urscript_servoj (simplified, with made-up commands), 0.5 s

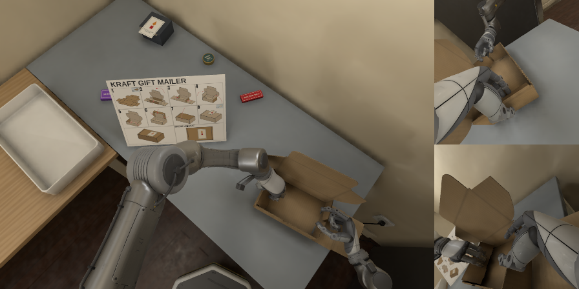R joints 11 34 -20 89 111 -31 14, 619 -172 74, 7 99 -11, 99 -8 -12, 24, tips 14 23 132, 19 79 136, 7 48 67, -11 47 60. L joints 85 29 -131 70 -3 28 77, 628 40 51, 1 10 -100, 8 99 10, 32, tips 15 -28 134, 25 -76 135, 6 -77 135, -11 -75 131. Torso joints 836. Base. Camera 394 119 1026, 32 16 -93, 42 -91 -2
right: servoj([0.1913, 0.5929, -0.3453, 1.5536, 1.9321, -0.5348, 0.2365])
right: rq_move(196)
right: set_thumb([0.014, 0.023, 0.132])
right: set_index([0.019, 0.079, 0.136])
right: set_middle([0.007, 0.048, 0.067])
right: set_ring([-0.011, 0.047, 0.060])
left: servoj([1.4877, 0.5102, -2.2812, 1.2189, -0.0514, 0.4920, 1.3465])
left: rq_move(176)
left: set_thumb([0.015, -0.028, 0.134])
left: set_index([0.025, -0.076, 0.135])
left: set_middle([0.006, -0.077, 0.135])
left: set_ring([-0.011, -0.075, 0.131])
set_torso([0.836])
set_base([0.000, 0.000, 0.0000])

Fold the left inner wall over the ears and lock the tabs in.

right: servoj([0.1892, 0.5798, -0.3374, 1.5331, 1.9436, -0.5501, 0.2208])
right: rq_move(180)
right: set_thumb([0.013, 0.020, 0.132])
right: set_index([0.017, 0.083, 0.136])
right: set_middle([0.007, 0.049, 0.067])
left: servoj([1.4963, 0.4677, -2.3350, 1.1738, -0.0557, 0.5021, 1.3800])
left: rq_move(198)
left: set_thumb([0.015, -0.033, 0.133])
left: set_index([0.025, -0.073, 0.135])
left: set_middle([0.006, -0.073, 0.135])
left: set_ring([-0.011, -0.072, 0.131])
set_base([0.000, 0.000, 0.0001])
